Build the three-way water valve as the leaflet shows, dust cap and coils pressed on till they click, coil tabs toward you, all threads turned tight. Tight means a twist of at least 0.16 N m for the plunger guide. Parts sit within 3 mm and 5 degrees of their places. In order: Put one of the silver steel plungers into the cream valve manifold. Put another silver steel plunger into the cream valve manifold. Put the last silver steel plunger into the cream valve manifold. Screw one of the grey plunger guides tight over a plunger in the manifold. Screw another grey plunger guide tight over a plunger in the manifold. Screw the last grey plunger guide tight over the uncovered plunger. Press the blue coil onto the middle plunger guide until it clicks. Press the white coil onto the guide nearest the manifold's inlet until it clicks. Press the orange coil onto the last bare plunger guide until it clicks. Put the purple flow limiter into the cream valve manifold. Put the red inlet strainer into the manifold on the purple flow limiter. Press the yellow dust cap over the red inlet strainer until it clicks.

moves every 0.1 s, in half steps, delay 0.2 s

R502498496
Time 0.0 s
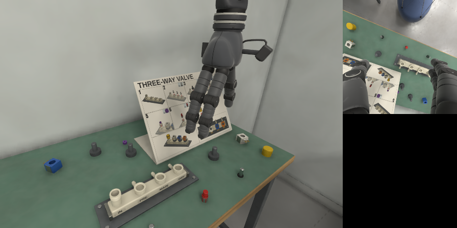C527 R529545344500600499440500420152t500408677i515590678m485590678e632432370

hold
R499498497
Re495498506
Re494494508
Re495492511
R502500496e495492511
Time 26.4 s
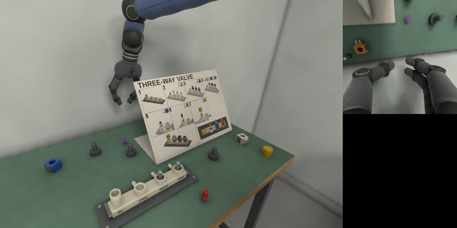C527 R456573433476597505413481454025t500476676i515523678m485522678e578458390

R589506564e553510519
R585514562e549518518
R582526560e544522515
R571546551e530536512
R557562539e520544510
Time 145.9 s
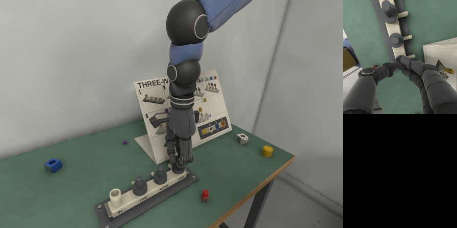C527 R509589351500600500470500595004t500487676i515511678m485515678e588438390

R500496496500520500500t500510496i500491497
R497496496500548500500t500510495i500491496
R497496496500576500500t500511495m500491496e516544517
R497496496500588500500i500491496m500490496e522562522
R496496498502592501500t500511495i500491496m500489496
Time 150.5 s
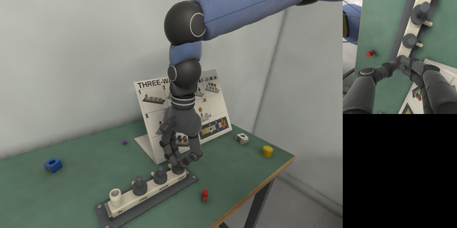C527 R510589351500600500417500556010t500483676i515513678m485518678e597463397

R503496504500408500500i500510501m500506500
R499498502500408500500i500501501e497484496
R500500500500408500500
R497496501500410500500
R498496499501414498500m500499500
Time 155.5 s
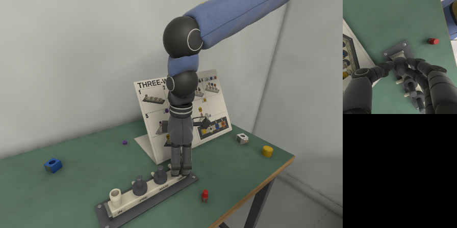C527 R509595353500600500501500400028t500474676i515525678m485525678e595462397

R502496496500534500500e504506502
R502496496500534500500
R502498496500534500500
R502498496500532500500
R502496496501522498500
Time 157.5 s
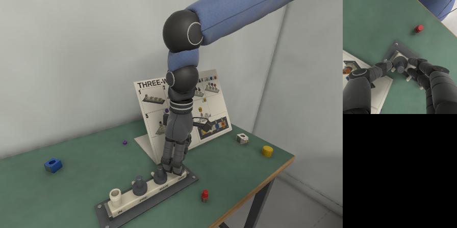C527 R509590352501600500461500408040t500468677i515530678m485531678e597460397

R425442503e451472482
R409466504e433486478
R400486504500500500500e419476469
R400500504499498502500e414472462
R400504504e418488464
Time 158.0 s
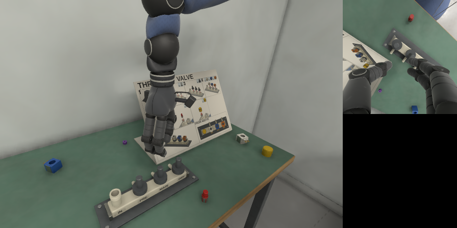C527 R491576354501600499462499408040t500468677i515531678m485531678e582451391

R403510506e419510465
R403516506499498502500
R402516505
R402516505501498503500
R403518503
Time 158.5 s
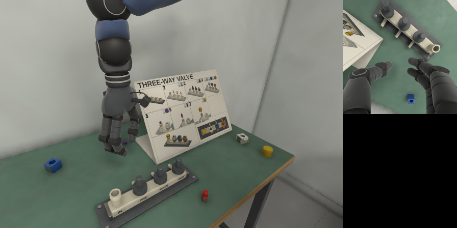C527 R464579356501600498463498407040t500468677i515531678m485531678e559452380

R400518504501498503500
R400518504e416528440
R402516505501498503500
R402518505
R404522504501498503500e414556422
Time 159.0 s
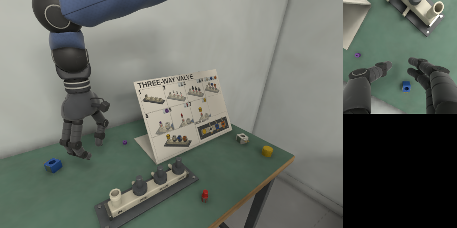C527 R436584359500600497465497406040t500468677i515531678m485531678e536459365

R406522505e414562413
R413526504
R434524503
R453520499
R476516499
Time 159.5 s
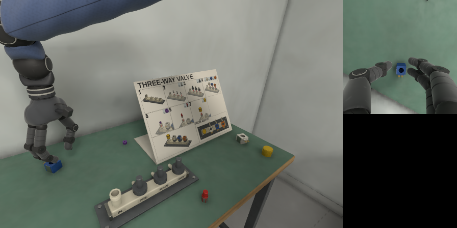C527 R411590361500600496466496406040t500468677i515531678m485531678e513473342

R491514500
R500510500
hold
R502500496
hold
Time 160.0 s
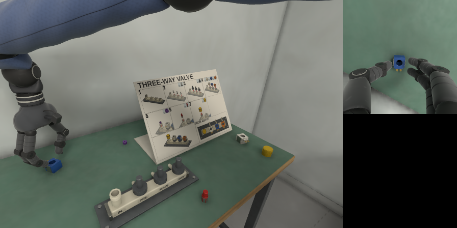C527 R405594361499600497466497406040t500468677i515531678m485531678e509478335

hold
hold
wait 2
R508498497
hold
hold
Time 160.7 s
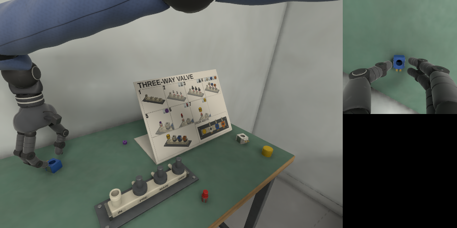C527 R405595361499600497466497406040t500468677i515531678m485531678e510478336

hold
R503510499500498500500t500498500i500502500m500501500
R502524501
R503528499500498500500
R503524499
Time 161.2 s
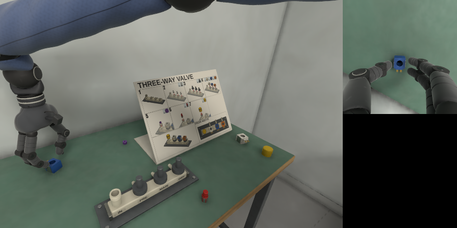C527 R406597362499600497467497406042t500467677i515532678m485531678e509480335

R504514497
R504506496
hold
hold
hold
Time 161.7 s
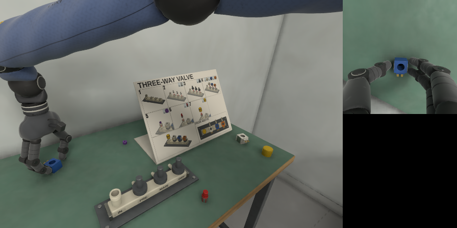C527 R405601362499600497467497405043t500466677i515532678m485532678e509483334

Rt500506500i500494500m500494500
hold
Rt500506500i500494500m500494500
Rt500506500i500494500m500494500
Rt500505499i500496499m500496499
Rt500515494i500489496m500488496
Rt500525490i500481493m500481493
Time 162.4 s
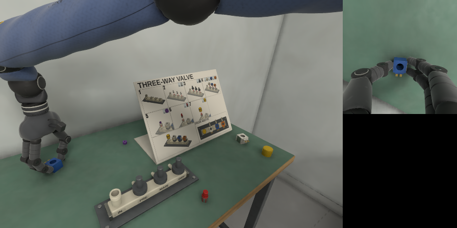C527 R405601362499600497467497405032t500472678i515527679m485526679e509483334

Rt500527488i500479492m500478492
Rt500527488i500478492
Rm500478492
hold
hold
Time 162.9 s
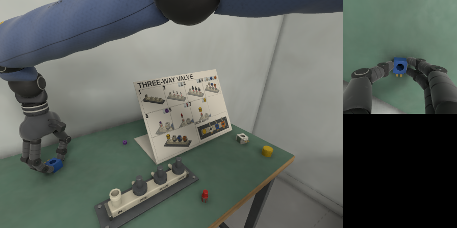C527 R405601362499600497467497405029t500474676i515526678m485526678e509483334

R509482495500498500500
R519466494500492500500
R543458490500476500500e535460555
R565458485500460500500e555456578
R578458483502446501500e565446581
R583464481500438500500e559444565
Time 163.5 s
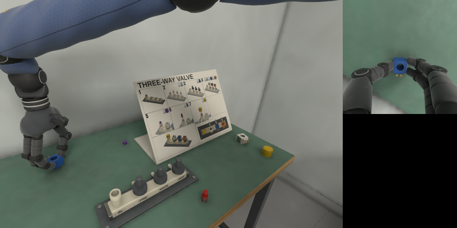C527 R414594360499600498484497401029t500474676i515526678m485526678e519473348

R583470481500434500500e558442555
R577474480498436499500
R574474481499436497500
R571478482499434497500
R569480483501434498500
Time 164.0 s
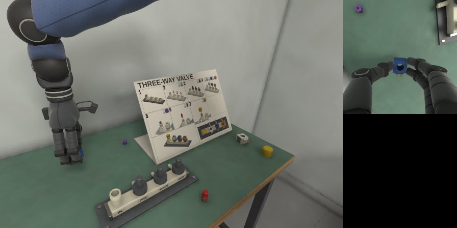C527 R435586355500600499543499410029t500474676i515526678m485526678e536455364

R568478484501434498500e536452518
R569480483499436497500e532450511
R567478482499436497500
R569478483499436497500e538470519
R571478484499436497500e546488529
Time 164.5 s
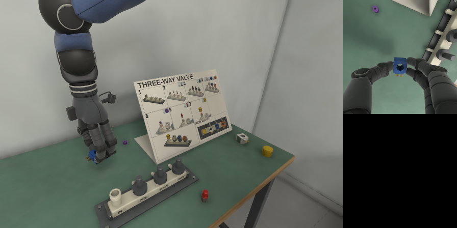C527 R454581351501600500588500452029t500474676i515526678m485526678e547440370

R571480484499436497500
R573480483500436496500
R576478482500436496500e548488526
R580480477499436497500e557498533
R586486480499438497500e554482522
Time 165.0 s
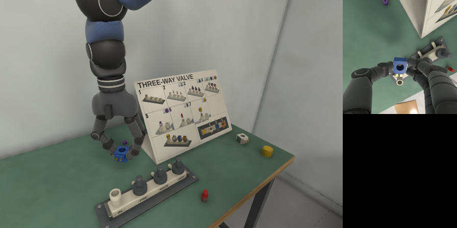C527 R473577347502600501600498506029t500474676i515526678m485526678e561433376

R586492480499442497500e545474513
R571502482500456496500
R549512486499472497500
R526518493499486497500e510520512
R509518495e505530513
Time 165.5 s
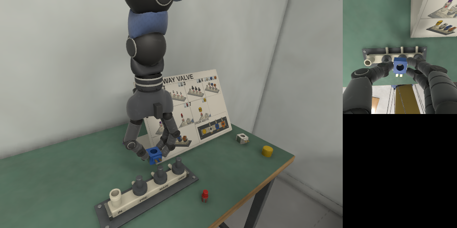C527 R494575342502600502584497554029t500474676i515526678m485526678e572428380

R502510496e504536515
R502502496e508532515
R500498496500500500500e506520510
hold
hold
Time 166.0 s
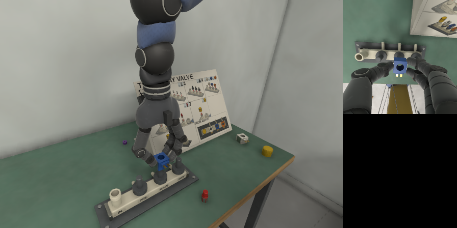C527 R496579342503600502582496557029t500474676i515526678m485526678e574435384

hold
Rt500526489m500477491
R496496498
hold
R497496496
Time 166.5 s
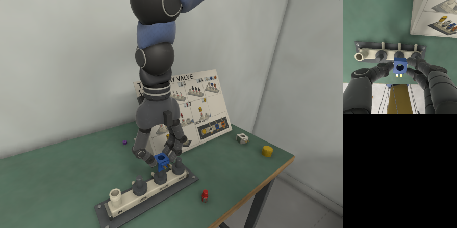C527 R496579342503600502582496557029t500474676i515526678m485526678e574435383

hold
hold
hold
R498500499502498501500
R497506501503496499500
R498508499503496499500
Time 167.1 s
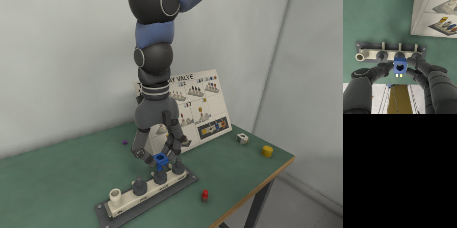C527 R495579342503600502582496558029t500474676i515526678m485525678e573435383

R499508497
R501508498
R501508498
R502508496
R500510496
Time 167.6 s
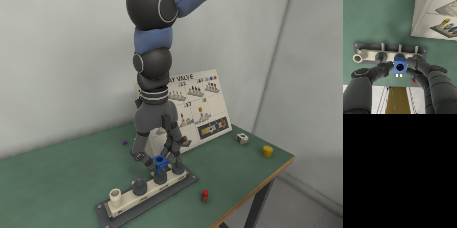C527 R495582343503600503580495559029t500474676i515526678m485525678e572437383

R499510497
R499508497
R500508496
R500508496
R499508497
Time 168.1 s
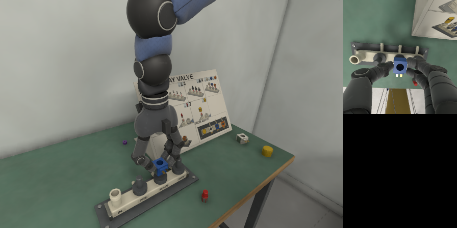C527 R495585343503600503580495559029t500474676i515526678m485526678e571439383

R499508497
R502508496
R502508496
R499508497
R499506497
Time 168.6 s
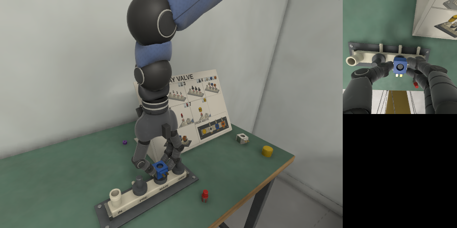C527 R495588343503600503580495559029t500474676i515526678m485525678e570441384

R499504497
R499504497
R499508497
R499510497
R499514497
